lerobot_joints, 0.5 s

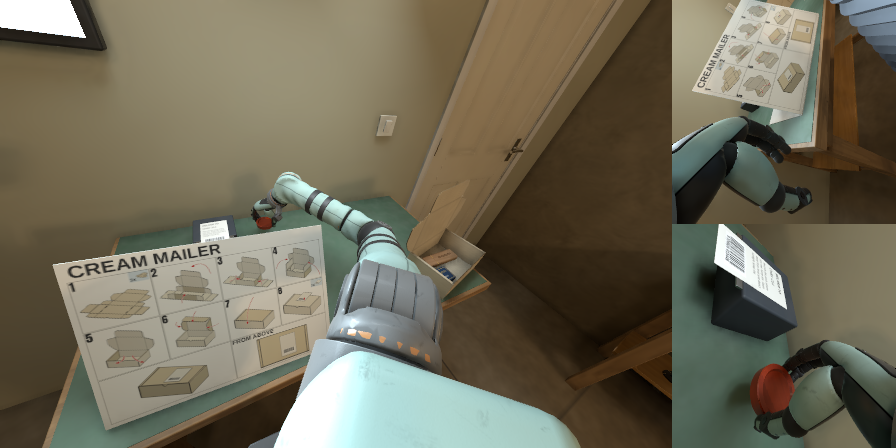R joints 5 64 15 84 79 -69 6, 459 -611 68, 1 -18 -98, 100 -1 1, 50, tips 13 10 105, 17 74 105, 3 72 105. L joints 38 52 -26 118 104 -82 -17, 438 134 114, 22 -8 -97, -1 100 -9, 41, tips 12 -12 105, 18 -67 105, 3 -66 105. Torso joints 232. Base. Head -72 36. Camera 94 -84 570, 17 -77 -61, -94 -32 13
{"right_j1.pos": 5.3, "right_j2.pos": 64.2, "right_j3.pos": 14.7, "right_j4.pos": 83.9, "right_j5.pos": 79.5, "right_j6.pos": -69.3, "right_j7.pos": 6.1, "right_grip.pos": 63, "right_thumb_x.pos": 12.7, "right_thumb_y.pos": 10.0, "right_thumb_z.pos": 104.7, "right_index_x.pos": 17.5, "right_index_y.pos": 74.0, "right_index_z.pos": 105.3, "right_middle_x.pos": 2.9, "right_middle_y.pos": 72.0, "right_middle_z.pos": 105.0, "left_j1.pos": 37.9, "left_j2.pos": 51.8, "left_j3.pos": -26.3, "left_j4.pos": 118.3, "left_j5.pos": 104.1, "left_j6.pos": -82.0, "left_j7.pos": -17.5, "left_grip.pos": 51, "left_thumb_x.pos": 12.4, "left_thumb_y.pos": -12.4, "left_thumb_z.pos": 104.5, "left_index_x.pos": 18.1, "left_index_y.pos": -66.9, "left_index_z.pos": 104.9, "left_middle_x.pos": 3.2, "left_middle_y.pos": -66.1, "left_middle_z.pos": 105.3, "t1.pos": 232.4, "forward.pos": 0.0, "left.pos": 0.0, "turn_left.pos": 0.0, "pan.pos": -71.6, "tilt.pos": 35.6}

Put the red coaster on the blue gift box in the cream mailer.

{"right_j1.pos": -21.6, "right_j2.pos": 62.1, "right_j3.pos": 36.6, "right_j4.pos": 104.8, "right_j5.pos": 86.6, "right_j6.pos": -73.5, "right_j7.pos": 12.0, "right_grip.pos": 44, "right_thumb_x.pos": 14.6, "right_thumb_y.pos": 38.1, "right_thumb_z.pos": 98.4, "right_index_x.pos": 17.0, "right_index_y.pos": 55.8, "right_index_z.pos": 103.6, "right_middle_x.pos": 3.4, "right_middle_y.pos": 61.0, "right_middle_z.pos": 103.1, "left_j1.pos": 38.0, "left_j2.pos": 51.8, "left_j3.pos": -26.3, "left_j4.pos": 118.2, "left_j5.pos": 104.2, "left_j6.pos": -82.0, "left_j7.pos": -17.5, "left_grip.pos": 52, "left_thumb_x.pos": 12.5, "left_thumb_y.pos": -12.6, "left_thumb_z.pos": 104.5, "left_index_x.pos": 18.1, "left_index_y.pos": -66.9, "left_index_z.pos": 104.9, "left_middle_x.pos": 3.3, "left_middle_y.pos": -66.6, "left_middle_z.pos": 105.0, "t1.pos": 232.3, "forward.pos": 0.2, "left.pos": -0.1, "turn_left.pos": 0.0, "pan.pos": -71.4, "tilt.pos": 35.6}
